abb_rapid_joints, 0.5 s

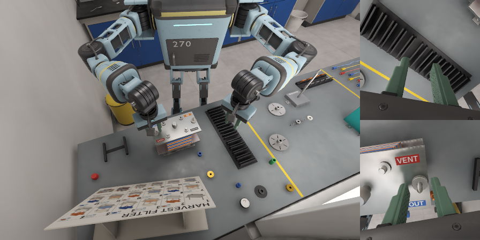R joints 109 28 -86 78 88 -94 25, 572 -164 162, -2 -1 -100, 43 -90 0, 33. L joints 103 30 -78 89 83 -98 13, 538 153 162, 1 0 -100, -70 -72 -1, 33. Torso joints 450. Base. Camera 916 -37 726, -57 -3 -82, -1 100 -4
T_ROB_R: MoveAbsJ [109.0,27.7,-85.7,78.5,87.9,-93.8,25.2], vmax, fine, tool0;
T_ROB_R: g_MoveTo 33.0;
T_ROB_L: MoveAbsJ [103.4,30.3,-77.9,89.3,82.6,-97.9,13.5], vmax, fine, tool0;
T_ROB_L: g_MoveTo 32.6;
Set_torso [450.2];
Set_base [0.0,0.0,0.0];

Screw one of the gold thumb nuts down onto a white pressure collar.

T_ROB_R: MoveAbsJ [110.8,40.6,-84.8,86.9,89.7,-95.2,20.9], vmax, fine, tool0;
T_ROB_L: MoveAbsJ [103.3,30.3,-77.9,89.2,82.6,-97.8,13.4], vmax, fine, tool0;
Set_base [-0.2,0.0,0.0];
